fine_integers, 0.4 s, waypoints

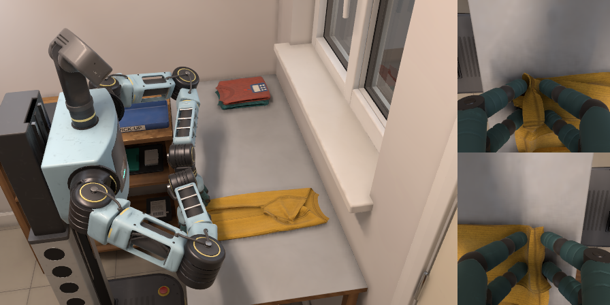R 303 -63 17, 11 0 -99, -99 0 -11, 13, tips 18 -14 131, 19 15 131, -19 16 131, -19 -15 131. L 307 55 17, 10 0 -99, 99 0 10, 11, tips 19 13 131, 19 -15 131, -19 -15 131, -19 17 131. Base. Camera 303 -994 1119, 9 76 -65, 99 -14 -3
30292,-6251,1665,-21646,21649,-1171,1269,1848,-1407,13140,1857,1483,13072,-1857,1624,13078,-1857,-1461,13102,30680,5534,1650,21706,21663,1104,1146,1858,1296,13120,1857,-1470,13104,-1857,-1511,13055,-1857,1668,13073,0,0,0

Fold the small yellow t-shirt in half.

30777,-6263,1446,-21660,21696,-1048,0,1844,-833,13069,1857,977,13085,-1857,988,13102,-1857,-751,13115,31247,5593,1412,21741,21608,1140,0,1858,493,13134,1857,-722,13115,-1857,-1233,13121,-1857,1305,13123,8,-15,6
